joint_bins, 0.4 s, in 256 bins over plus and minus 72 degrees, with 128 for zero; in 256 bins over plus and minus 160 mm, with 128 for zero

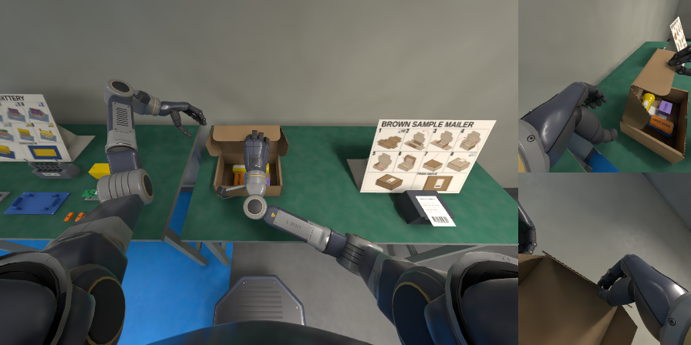R joints 15 28 -79 90 -83 -65 93, 556 25 246, 96 0 -27, 27 1 96, 1, tips 15 37 125, 21 53 126, 4 53 126, -12 51 122, -27 49 109. L joints 23 68 -6 36 60 -95 -40, 643 241 221, -18 -47 -86, -79 60 -16, 60, tips 15 -10 124, 21 -84 125, 4 -84 125, -12 -85 122, -27 -87 109. Torso joints 592. Base. Head 0 53. Camera 108 1 646, 61 0 -80, 0 -100 0

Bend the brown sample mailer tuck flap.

128 128 128 128 128 128 128 35 128 119 129 128 138 129 128 136 129 128 135 127 127 135 128 128 128 128 128 128 128 128 158 128 128 128 128 128 128 128 128 128 128 128 128 128 128 128 128 128 128 128 128 128
